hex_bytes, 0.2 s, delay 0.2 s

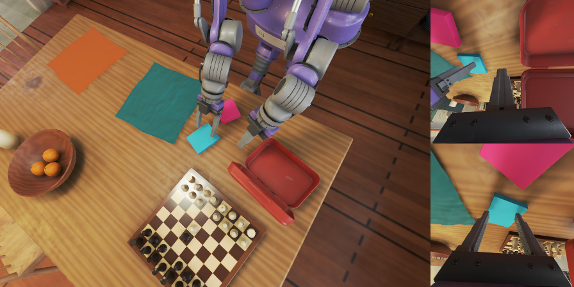R -129 670 310, -29 89 -36, 81 3 -59, 56. L -3 620 228, -50 85 -15, 57 19 -80, 0. Camera 711, -13 93 35, 99 14 0

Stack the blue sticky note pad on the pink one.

8017BA80B75683366D4CD800800800800800800FF5
